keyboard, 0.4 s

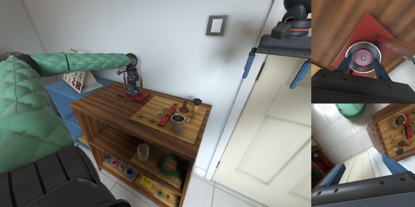R 349 150 375, 0 100 0, -74 0 68, 110. L -158 413 823, 0 100 0, 8 0 100, 61. Camera 1260, 0 54 84, 100 0 0

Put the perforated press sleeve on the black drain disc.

L> d5 r89 s8
